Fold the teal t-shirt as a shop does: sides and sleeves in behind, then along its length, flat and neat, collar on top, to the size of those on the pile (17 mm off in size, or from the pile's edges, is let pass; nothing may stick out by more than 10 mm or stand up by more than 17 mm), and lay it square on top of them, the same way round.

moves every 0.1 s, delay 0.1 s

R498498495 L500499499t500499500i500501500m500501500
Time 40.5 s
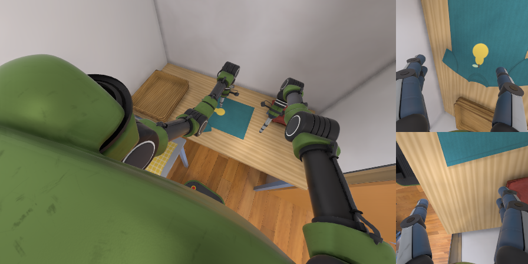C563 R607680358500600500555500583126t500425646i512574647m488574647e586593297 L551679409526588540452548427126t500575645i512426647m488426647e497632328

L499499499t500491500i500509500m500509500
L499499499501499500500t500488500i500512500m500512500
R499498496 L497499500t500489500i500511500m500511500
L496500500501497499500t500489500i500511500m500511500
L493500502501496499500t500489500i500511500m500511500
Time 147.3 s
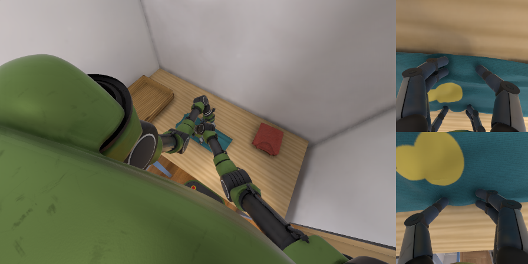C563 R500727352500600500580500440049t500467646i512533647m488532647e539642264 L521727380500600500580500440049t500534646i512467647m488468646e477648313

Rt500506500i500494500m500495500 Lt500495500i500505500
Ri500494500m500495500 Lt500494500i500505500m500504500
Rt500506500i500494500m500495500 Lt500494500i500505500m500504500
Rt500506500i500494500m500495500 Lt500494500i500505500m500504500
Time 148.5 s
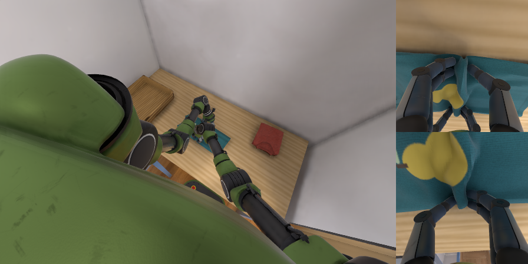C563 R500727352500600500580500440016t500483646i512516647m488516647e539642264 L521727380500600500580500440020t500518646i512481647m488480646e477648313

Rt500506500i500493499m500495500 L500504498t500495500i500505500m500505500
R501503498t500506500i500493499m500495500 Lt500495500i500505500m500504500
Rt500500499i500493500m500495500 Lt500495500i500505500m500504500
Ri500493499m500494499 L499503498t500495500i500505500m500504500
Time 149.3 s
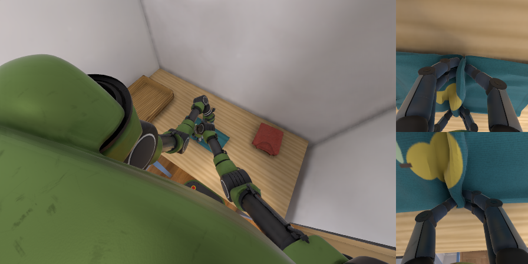C563 R500727352500600500580500441006t500485645i512508647m488507648e539642264 L521727380500600500580500440008t500513645i512489647m488487647e477648313

R500503498t500505498i500493497m500495497 L500504497t500500501m500506500
R501503498t500514494i500486495m500488494
Rt500522489i500480491m500482490 Lt500496498i500505498m500504498
R501502498t500523488i500480490m500481490 L500503497t500487494i500513495m500511495
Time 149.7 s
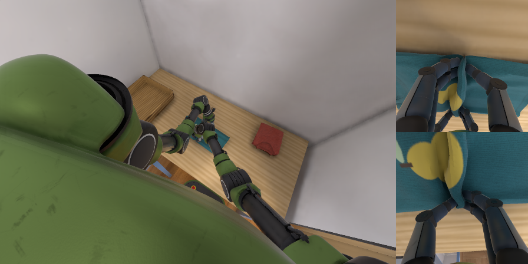C563 R500727352500600500580500441003t500486645i512507647m488504647e539642264 L521727380500600500580500440007t500514646i512489647m488489647e477648313

Rt500522489 Lt500479489i500519492m500517492
L500503497t500478488i500520491m500518491
R501503498 Lt500478489m500518492
hold
L500503498
L500504498
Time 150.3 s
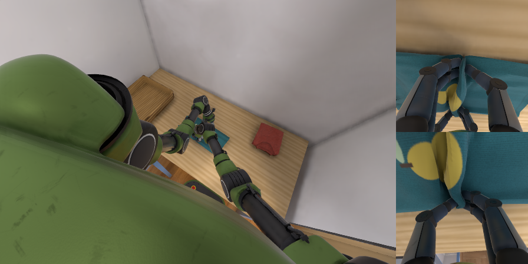C563 R500727352500600500580500440002t500486645i512506646m488504647e539642264 L521727380500600500580500440004t500512644i512491646m488491646e477648313

R501502498
hold
R501503498
hold
L500503497
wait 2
L500504498
R501502498
hold
L500503497
R501503498
hold
L500504498
hold
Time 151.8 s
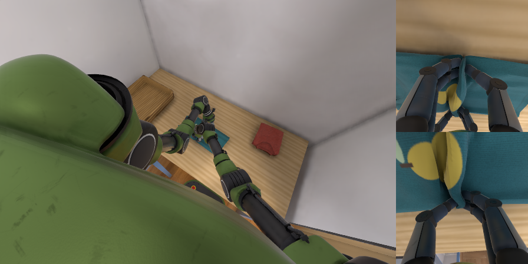C563 R500727352500600500580500440002t500486645i512506646m488504647e539642264 L521727380500600500580500440004t500512644i512491646m488491646e477648313

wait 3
R501500498 L500501497
R501495498e500492501 L500496497e500493500
R501486498e500483501 L500487498e500484500
R500476498e500476501 L500477498e500476500
